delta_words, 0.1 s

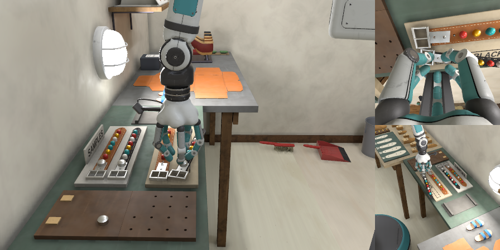R -26 383 701, 0 100 0, 89 0 46, 33, tips 0 -24 147, 23 -7 147, 14 20 147, -14 20 146, -23 -7 147. Base. Camera 437, 0 40 92, 100 1 0

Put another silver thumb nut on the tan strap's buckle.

R left 12 up 1 near 14 ccw 25 open 1t500500500i500500500m500501500r499501501l499500500
